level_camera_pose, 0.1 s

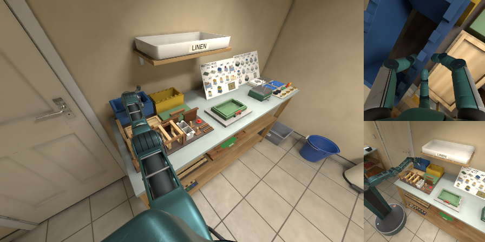R -300 469 634, -10 88 47, 58 44 -69, 32, tips 0 -23 155, 22 12 154, -22 13 154. Base. Head 55 42. Camera 1443, 0 67 74, 100 0 0
R425617409490588547558544431032t500500500i500500500m500500500 B500500500 E500500

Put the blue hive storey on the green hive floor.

R425617408489587548558545432017t500512495i494496498m505497498
